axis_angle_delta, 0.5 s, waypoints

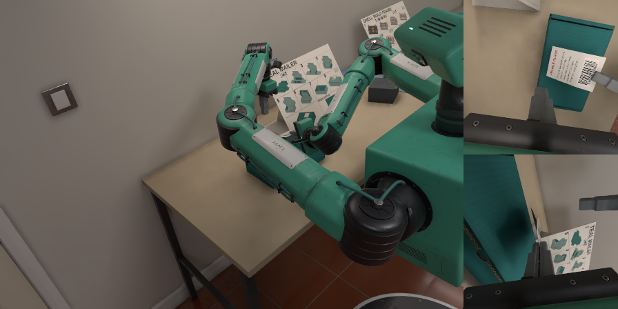R 573 -77 927, 90 -28 -34, 34 -3 94, 0. L 691 -60 991, 1 0 -100, -100 9 -1, 0. Base. Camera -179 680 1543, 71 -46 -53, -62 -77 -17

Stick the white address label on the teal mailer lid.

right position: -1.4 0.1 -4.8; rotation: 0.12 0.92 0.38 2.2
left position: -6.1 -2.8 -8.0; rotation: -0.23 -0.77 -0.59 0.8
base: 0.0 0.0 0.0
